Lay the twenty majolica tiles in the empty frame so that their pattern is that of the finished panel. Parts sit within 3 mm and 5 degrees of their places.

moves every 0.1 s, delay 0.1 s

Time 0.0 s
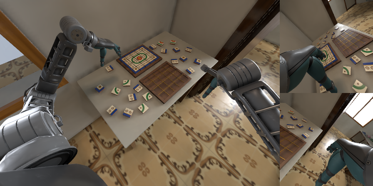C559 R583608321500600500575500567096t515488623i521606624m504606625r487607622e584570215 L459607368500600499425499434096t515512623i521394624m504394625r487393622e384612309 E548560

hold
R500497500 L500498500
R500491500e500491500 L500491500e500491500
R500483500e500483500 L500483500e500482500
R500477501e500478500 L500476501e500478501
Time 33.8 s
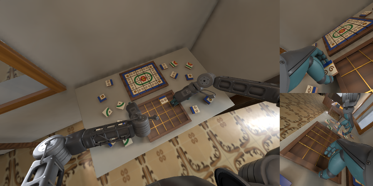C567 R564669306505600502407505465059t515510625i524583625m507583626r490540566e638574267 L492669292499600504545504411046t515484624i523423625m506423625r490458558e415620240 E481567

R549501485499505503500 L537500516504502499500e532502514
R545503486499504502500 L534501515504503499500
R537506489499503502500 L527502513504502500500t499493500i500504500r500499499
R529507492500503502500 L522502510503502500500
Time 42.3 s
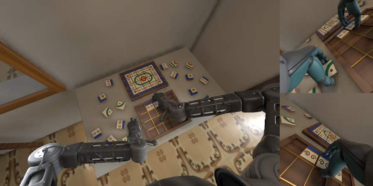C567 R527675309496599510458489590046t515516624i524577626m506577625r490542558e623590283 L492680267498600501530501404058t515490624i524416626m506417625r490460566e409623232 E481567

Rt500499500i500501500m500501500 Lt500495500i500505500m500505500
Rt500497500i500504500m500503500 Lt500496500i500505500m500505500
Rt500495500i500505500m500505500 Lt500496500i500505500
Ri500505500m500506500r500499504 Lt500499500i500501500m500501500
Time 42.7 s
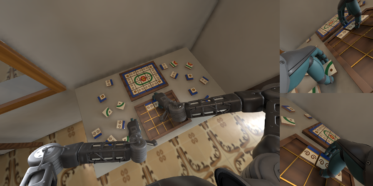C567 R527675308496599510458489590050t515514624i524578626m506578626r490542558e623590283 L492680267498600501530501404048t515485624i524422626m506422625r490460566e409623232 E481567

Rm500504500r500499505 Lt500494499i499502499m500502499r500500498
Rr500499506 Lt500492499r500500497
R500499500r500499504 Lt500491499i499504499m500504499
R500496500r500499503 L500497500t500493499r500500497
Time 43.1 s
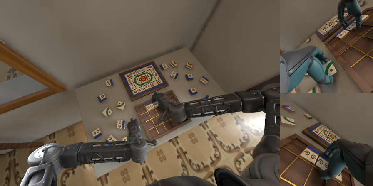C567 R527675308496599510458489590059t515510624i524583626m506584626r490541563e623590283 L492680267498600501530501404047t515485624i524423625m506423625r490460564e409623232 E481567

R501493501t500501500 L500494500r500500497
R504489504500501500500r500500501 L501490501500501500500i500504500
R507486508500503500500 L503486501500502500500r500499497
R513487516499506500500 L506481504500504500500
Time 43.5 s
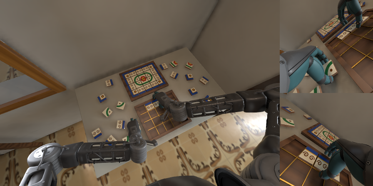C567 R528671309496599510459489590058t515510624i524583626m506584626r490540566e625588281 L492677267498600501529501404046t515485624i524423625m506423625r490459561e409622233 E481567

R520491523499508500500 L510480507500507501500
R525495528499510499500 L514484509501511501500r500499498e505490515
R527498531499512499500 L517490511501513501500e505489516
R527499532499512500500 L518495513501515501500e506490514
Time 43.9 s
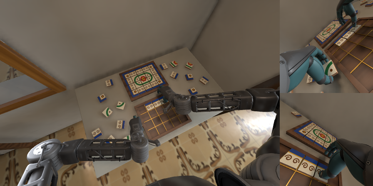C567 R538668320498600509471491595058t515510624i524583626m506584626r490540566e629584278 L497669270497600502516502401046t515485624i524423625m506423625r490458558e411619239 E481567

R528499532499512500500 L521498514501517501500e506491513
R529500532499512500500 L522500514501517501500e507491513
R528500532499512500500 L522500514501517500500e507490513
R528500532499512500500 L521500515501517500500
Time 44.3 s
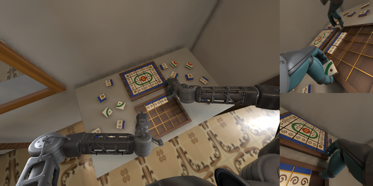C567 R548668332500600508487492599058t515510624i524583626m506584626r490540566e630581277 L505669275496600503494503400046t515485624i524423625m506423625r490458557e413616243 E481567

R528499532499512500500 L521500515502517500500
R528499532499511500500 L521500514502517500500
R528499532499511500500 L522500514501518500500
R528500532499512500500 L521499515501518500500
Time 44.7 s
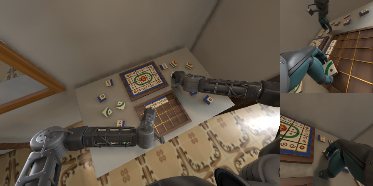C567 R561668346500600506504494600058t515510624i524583626m506584626r490540566e631580277 L514669282497600506469505405046t515485624i524423625m506423625r490458557e416612248 E481567

R528500532499512500500e495497507 L521499515502517500500e509487513
R528500532499512500500 L521500514502517500500e510487513
R528499533500512500500 L522500514501517500500e510488512
R528500532500512500500 L521500514501517499500e511488512
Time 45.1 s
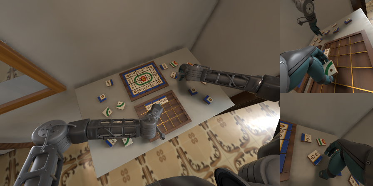C567 R573668360501600503522496597058t515510624i524583626m506584626r490540566e629579279 L524669288498600509445507417046t515485624i524423625m506423625r490458557e421607254 E481567

R529500532499512500500 L521500514501517499500
R528499532499511500500 L521500514501517499500
R528499532499511500500 L521500514501517499500t501492499
R526502530499511500500 L519500514502516499500
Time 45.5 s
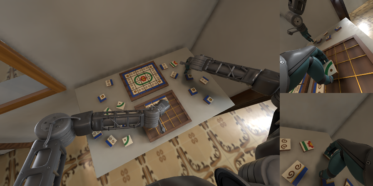C567 R586668374501600502539498592058t515510624i524583626m506584626r490540566e625581283 L533669294502599510425508434046t515485624i524423625m506423625r490458557e426601259 E481567

R524505527500510500500 L517500513502515500500
R519508522500508500500 L515501510501512500500e515491507
R515509516500506500500 L512503508500510499500e511500502
R509510509500504500500 L508505506500507499500e508506499
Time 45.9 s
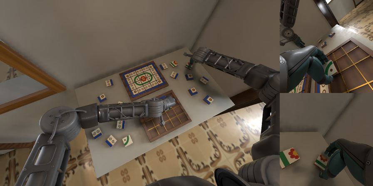C567 R596670386500600500552500585058t515510624i524583626m506584626r490540566e619583288 L541670300504599512413510452046t515484624i524423625m506423625r490458557e433596263 E481567

R505509505500502500500 L506504504501505499500e506506499
R502506502 L503503502e503504499
Le501501500
R500500500
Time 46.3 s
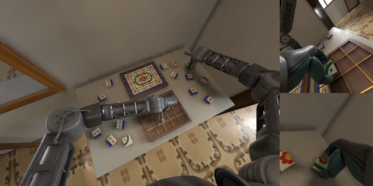C567 R599673388500600500556500583058t515510624i524583626m506584626r490540566e616586291 L544672302507599512409511460046t515484624i524423625m506423625r490458557e436598263 E481567

hold
R500500500 L500499500499500500500
R499503500 L500499500496500499500e499505498
R498507500500499500500 L501500501493500497500e499511495
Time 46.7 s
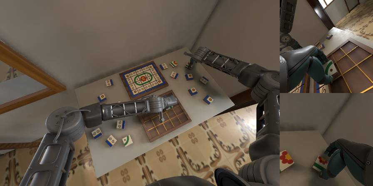C567 R599674388500600500556500583058t515510624i524583626m506584626r490540566e616586291 L544671302507599509409511459046t515484624i524423625m506423625r490458557e436598263 E481567

R499510499 L500503501492501496500e499514493
R500510500 L499505502492501496500e500515493
R500509500 L499508501495500497500e500514493
R499507500 L500509500e501513494
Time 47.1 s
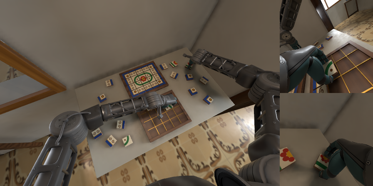C567 R599678388500600500555500584058t515510624i524583626m506584626r490540566e614587291 L544673302512599499409511459046t515484624i524423625m506423625r490458557e436603260 E481567

R500505500 L500507500e501511494
R500503500 L499505500e501509495
Le500505497
L498501500
